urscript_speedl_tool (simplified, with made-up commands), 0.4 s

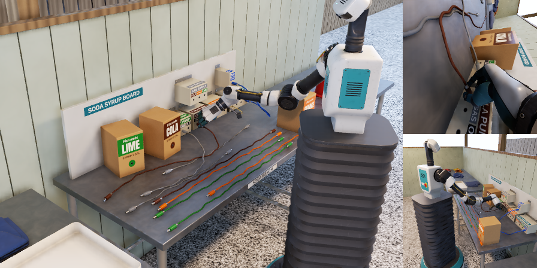R 11 995 2124, -52 76 39, -60 0 -80, 9, tips 15 30 124, 15 64 125, 7 44 69, -10 41 60, -22 40 54. Base. Camera 1053, 0 44 90, 100 -1 0

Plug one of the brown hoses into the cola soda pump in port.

speedl(in_tool([0.030, 0.004, -0.026, 0.07, 0.01, 0.09]), a=5)
rq_move(229)
set_thumb([0.000, 0.000, 0.000])
set_index([0.000, 0.000, 0.000])
set_middle([0.001, 0.000, 0.003])
set_ring([0.000, 0.000, 0.002])
set_little([-0.002, 0.002, 0.000])
set_base([0.000, 0.000, 0.000])
